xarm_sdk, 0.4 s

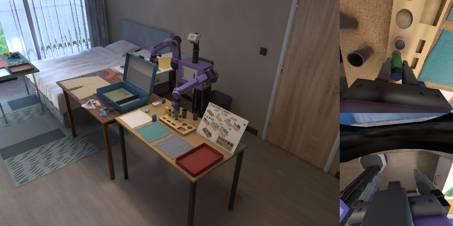R 179 -484 1112, 0 0 -100, 0 -100 0, 94. L 497 165 930, -1 1 -100, 99 -10 -1, 31. Base. Camera 2105 1611 2207, -62 -59 -51, -69 72 1
right.set_servo_cartesian([179.4, -484.3, 1111.7, 179.9, 0.0, 0.0])
right.set_gripper_position(850)
left.set_servo_cartesian([497.4, 165.0, 930.4, -179.6, -0.3, 84.1])
left.set_gripper_position(279)
base.move(0.0, 0.0, 0.0)

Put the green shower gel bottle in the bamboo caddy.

right.set_servo_cartesian([178.9, -484.8, 1111.4, 180.0, 0.0, 0.0])
left.set_servo_cartesian([497.1, 165.1, 908.4, -180.0, -0.2, 84.1])
left.set_gripper_position(253)
base.move(0.1, 0.0, 0.0)
